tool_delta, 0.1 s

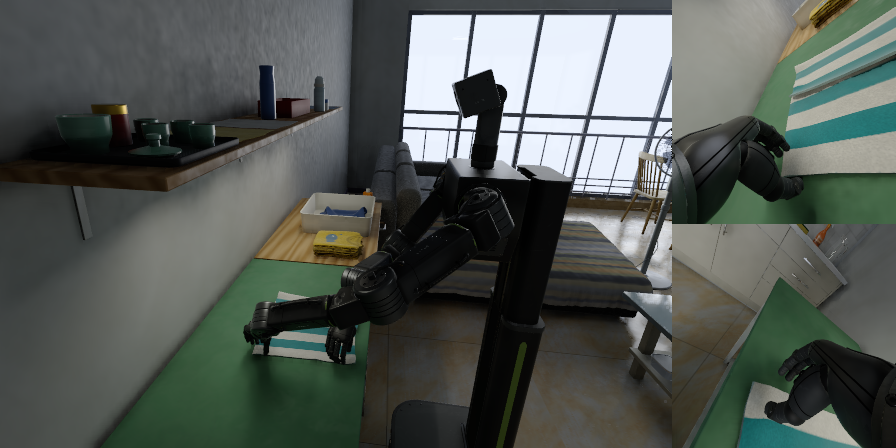R 41 690 832, 1 100 3, -41 3 -91, 37, tips 13 15 104, 17 64 105, 3 64 105, -11 64 102, -24 65 92. L -190 690 863, -4 99 9, 44 10 -89, 37, tips 13 -15 104, 18 -64 105, 3 -64 105, -10 -64 102, -23 -66 92. Base. Camera 1500, 1 35 94, 100 -2 0

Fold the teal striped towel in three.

R501499516500500500501t500500500r500500500l500500500 L503500516500500500501t500501500i499499500m500500500r500500500l500500500 B500500500
